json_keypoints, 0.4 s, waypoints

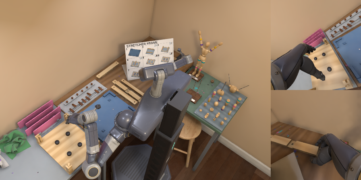R 243 -817 4, 59 3 -81, 2 -100 -2, 31, tips 14 15 124, 15 79 125, 6 44 74, -10 40 66, -21 39 60. L 348 320 203, 0 0 -100, -100 0 0, 96, tips 15 12 123, 21 -106 124, 4 -106 125, -13 -107 122, -28 -104 102. Base. Camera -335 904 1571, 32 -57 -76, -82 -57 9
{"right": {"points": [171.9, -820.2, 100.8, 242.5, -791.1, 4.8, 243.4, -842.2, 3.6], "thumb": [14.4, 15.1, 124.3], "index": [15.0, 78.8, 125.1], "middle": [6.1, 43.6, 74.4], "ring": [-9.6, 40.2, 66.1], "little": [-21.4, 38.9, 59.7]}, "left": {"points": [348.0, 319.9, 323.1, 289.7, 319.8, 203.3, 405.7, 319.8, 203.0], "thumb": [15.0, 12.0, 123.1], "index": [21.1, -105.7, 124.2], "middle": [4.0, -106.2, 125.3], "ring": [-12.5, -106.9, 121.5], "little": [-28.1, -104.4, 102.2]}, "base": [0.0, 0.0, 0.000]}

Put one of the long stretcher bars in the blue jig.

{"right": {"points": [171.7, -820.3, 100.8, 242.5, -795.5, 4.7, 243.2, -838.1, 3.6], "thumb": [15.0, 21.5, 124.3], "index": [15.0, 74.3, 125.1], "middle": [6.0, 43.6, 74.9], "ring": [-9.6, 40.2, 66.6], "little": [-21.2, 38.7, 60.2]}, "left": {"points": [347.9, 320.1, 323.1, 289.6, 320.0, 203.2, 405.6, 320.0, 202.9]}}
